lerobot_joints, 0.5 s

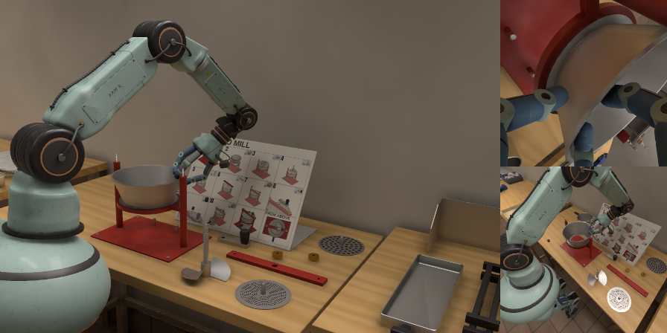R joints 14 38 86 22 90 -159, 400 -17 189, -52 49 -70, -49 49 72, 32, tips 0 -24 147, 21 12 146, -21 12 146. Torso joints 259. Base. Camera -696 -895 616, 83 49 -27, 51 -86 3
{"j1.pos": 14.2, "j2.pos": 38.3, "j3.pos": 86.0, "j4.pos": 21.9, "j5.pos": 89.6, "j6.pos": -159.1, "grip.pos": 22, "thumb_x.pos": 0.0, "thumb_y.pos": -23.6, "thumb_z.pos": 146.5, "index_x.pos": 20.9, "index_y.pos": 11.9, "index_z.pos": 146.2, "middle_x.pos": -21.0, "middle_y.pos": 12.2, "middle_z.pos": 146.4, "t1.pos": 259.4, "forward.pos": 0.0, "left.pos": 0.0, "turn_left.pos": 0.0}

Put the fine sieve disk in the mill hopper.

{"j1.pos": 15.7, "j2.pos": 33.4, "j3.pos": 83.6, "j4.pos": 19.7, "j5.pos": 91.9, "j6.pos": -156.0, "grip.pos": 22, "thumb_x.pos": 0.0, "thumb_y.pos": -23.4, "thumb_z.pos": 146.6, "index_x.pos": 20.7, "index_y.pos": 11.6, "index_z.pos": 146.2, "middle_x.pos": -20.7, "middle_y.pos": 12.1, "middle_z.pos": 146.4, "t1.pos": 259.4, "forward.pos": -0.1, "left.pos": -0.1, "turn_left.pos": 0.0}
